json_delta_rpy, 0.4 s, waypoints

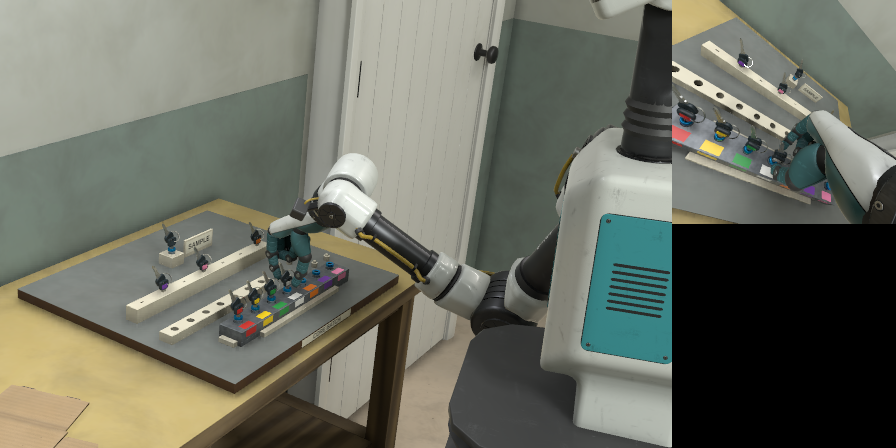R 507 -380 78, -1 0 -100, 93 -38 -1, 12, tips 15 27 124, 15 67 126, 6 43 72, -10 40 64, -21 39 59. Base. Camera 79 1024 773, 23 -90 -38, -96 -28 9

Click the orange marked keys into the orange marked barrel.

{"arm": {"position": {"x": 1.9, "y": -2.4, "z": 43.8}, "thumb": {"thumb_x": -0.3, "thumb_y": -0.6, "thumb_z": 0.0}, "index": {"index_x": -0.1, "index_y": -0.4, "index_z": -0.1}, "middle": {"middle_x": -0.1, "middle_y": 0.6, "middle_z": 1.9}, "ring": {"ring_x": 0.0, "ring_y": 0.1, "ring_z": 1.1}, "little": {"little_x": 0.3, "little_y": 0.0, "little_z": 0.2}}}
